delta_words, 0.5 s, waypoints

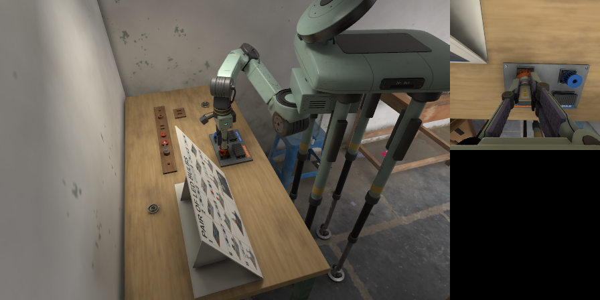R -25 699 853, 0 100 0, -28 0 96, 17. Base. Camera 1657, -2 65 76, 100 3 0

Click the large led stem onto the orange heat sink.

R down 9 tipaway 0 close 8 B500500500
